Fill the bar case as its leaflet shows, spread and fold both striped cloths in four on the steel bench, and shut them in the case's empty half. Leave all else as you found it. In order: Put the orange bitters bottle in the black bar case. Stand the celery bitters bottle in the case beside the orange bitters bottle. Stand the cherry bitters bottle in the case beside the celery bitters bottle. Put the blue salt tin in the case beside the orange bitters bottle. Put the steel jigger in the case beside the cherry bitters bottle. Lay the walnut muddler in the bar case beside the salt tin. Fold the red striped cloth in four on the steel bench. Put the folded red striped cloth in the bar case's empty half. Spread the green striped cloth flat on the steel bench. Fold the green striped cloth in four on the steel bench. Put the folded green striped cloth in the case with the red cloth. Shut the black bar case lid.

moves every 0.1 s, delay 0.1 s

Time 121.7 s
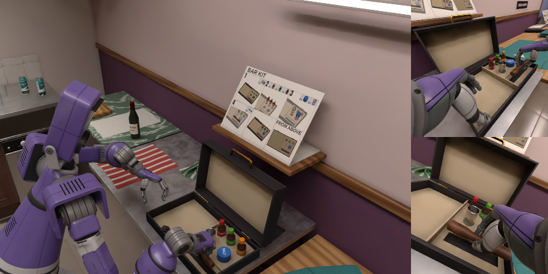C529 R497749482496597525578487561013t515531625i521559626m504558625r488559621e428752436 L448731537510591460402501478060t515491625i522416626m503416625r487415622e378718607

R500515498503496502500
R499512499
R500508499500499500500
hold
hold
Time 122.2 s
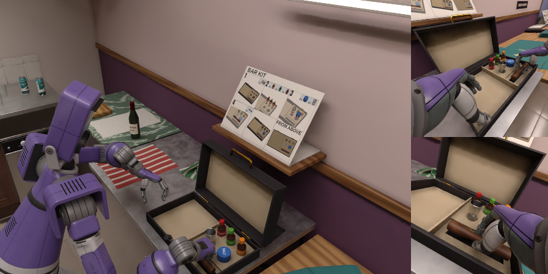C529 R497755481493596527576487564013t515531625i521559626m504558625r488559621e425753436 L448731537510591460402501478060t515491625i522416626m503416625r487415622e378718607

hold
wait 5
R500500501
R500501502499501500500
R500502503499502499500
R500502503
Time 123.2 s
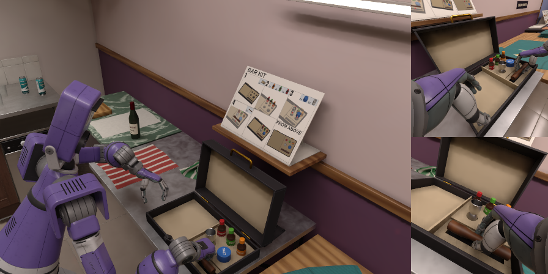C529 R498755482494596527576487563013t515531625i521559626m504558625r488559621e425754437 L448731537510591460402501478060t515491625i522416626m503416625r487415622e378718607

R499503503
R500504501
R500506500
R500506500
R500506500
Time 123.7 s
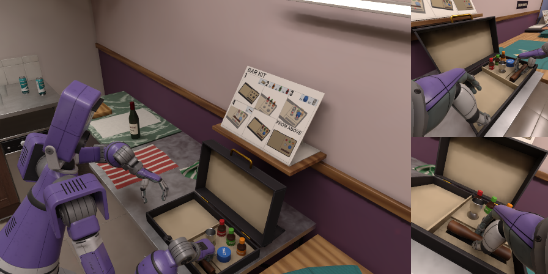C529 R497757482494596527577487563013t515531625i521559626m504558625r488559621e423754437 L448731537510591460402501478060t515491625i522416626m503416625r487415622e378718607

R500506500
R500500500
hold
hold
hold
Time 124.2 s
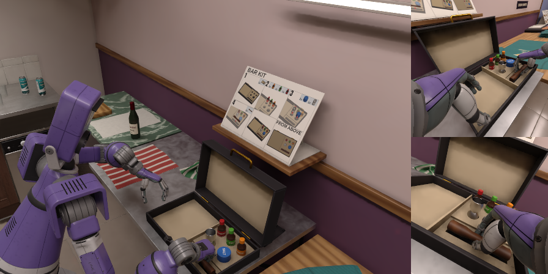C529 R498757482494596527576487563013t516531624i521559626m504559625r488559621e424754437 L448731537510591460402501478060t515491625i522416626m503416625r487415622e378718607

hold
hold
Rt500513496i500491497m500497498r500498499
Rt500502500i500498500m500499500r500499500
Rt500499500i500501500m500501500r500501500
Rt500499500i500502500m500502500r500502500
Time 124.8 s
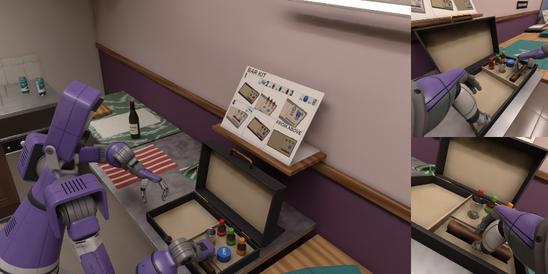C529 R498757482494596527576487563015t516530625i521560627m504559626r488559621e424754437 L448731537510591460402501478060t515491625i522416626m503416625r487415622e378718607

Rt500498500m500502500r500503500
Rt500498500i500502500m500503500r500503500
Rt499494500i499507499m500506500r500506500
Rt499493499i500506499
Rr500504500
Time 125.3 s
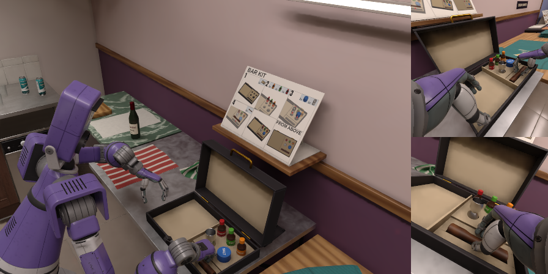C529 R498757482494596527576487563023t516527624i521565626m504565626r488565621e424754437 L448731537510591460402501478060t515491625i522416626m503416625r487415622e378718607

Rt499495500i500501500
R500498500
R500492499t499498501
R500483499t500501501
R499474501t500505500
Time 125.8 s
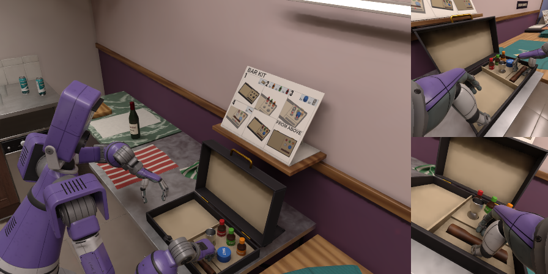C529 R497755482494596526576487563031t514521624i521568626m504567626r488567621e425753436 L448731537510591460402501478060t515491625i522416626m503416625r487415622e378718607

R497468507
R492463518500498498500
R487460526500496496500
R484459531500496496500e524486498
R484463530501496496500e524483496
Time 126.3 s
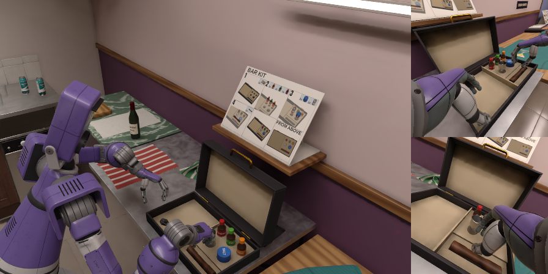C529 R494737490497596526574484566026t515526624i521568626m504567626r488567621e436748436 L448731537510591460402501478060t515491625i522416626m503416625r487415622e378718607

R487471524501497497500
R492481517501498498500
R496491508
R499498502
hold
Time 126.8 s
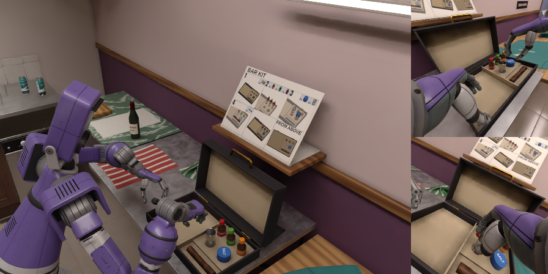C529 R489726499500596527571481568026t515526624i521568626m504567626r488567621e443743436 L448731537510591460402501478060t515491625i522416626m503416625r487415622e378718607

hold
hold
B500503500
B501507500
B502511500
